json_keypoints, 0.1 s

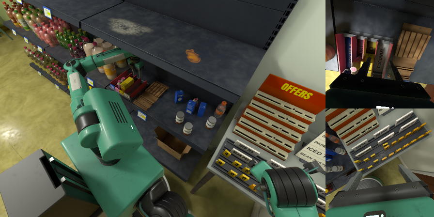R 357 -409 372, 41 -9 -91, -21 -98 0, 110. L 543 515 126, 0 0 -100, 16 -99 0, 52. Base. Camera 39 -248 916, 43 41 -81, 71 -70 2
{"right": {"points": [308.4, -398.4, 480.7, 371.0, -345.5, 371.6, 343.8, -472.6, 371.8]}, "left": {"points": [542.5, 515.2, 245.8, 548.4, 479.9, 125.8, 537.0, 550.8, 125.9]}, "base": [0.0, 0.0, 0.000]}

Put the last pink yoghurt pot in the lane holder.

{"right": {"points": [308.3, -398.5, 480.9, 370.9, -345.4, 371.9, 343.8, -472.5, 371.9]}, "left": {"points": [563.8, 454.6, 245.8, 569.5, 419.0, 125.9, 558.0, 489.9, 125.8]}, "base": [0.0, -0.1, 0.000]}
